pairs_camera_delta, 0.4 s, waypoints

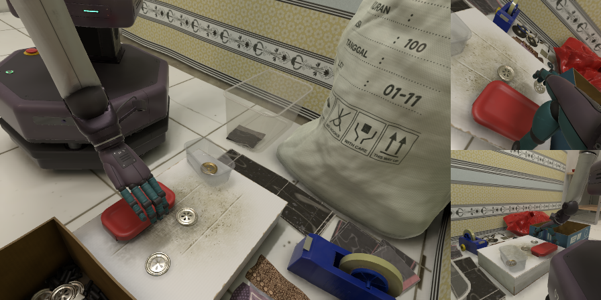R -198 106 613, -12 77 63, 78 46 -41, 96, tips 15 -36 106, 21 129 107, 4 130 109, -12 130 105, -31 124 85. Camera 641, 12 -77 -63

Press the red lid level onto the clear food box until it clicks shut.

position x=-4 y=+27 z=+22 thumb thumb_x=+0 thumb_y=+15 thumb_z=+12 index index_x=+0 index_y=-19 index_z=+15 middle middle_x=+0 middle_y=-19 middle_z=+13 ring ring_x=+0 ring_y=-18 ring_z=+13 little little_x=+3 little_y=-14 little_z=+13
